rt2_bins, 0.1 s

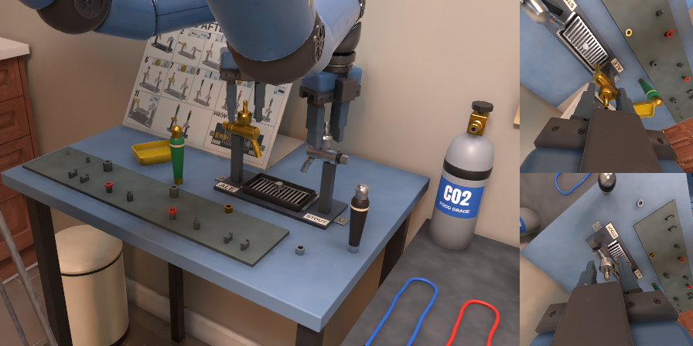R 642 -90 998, 0 0 -100, -92 39 0, 40. L 642 80 999, -1 0 -100, -65 76 0, 40. Base. Camera -143 -435 1360, 76 46 -46, 54 -84 4

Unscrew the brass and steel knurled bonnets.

0 128 128 129 128 128 128 254 128 128 128 129 127 128 254 128 128 128
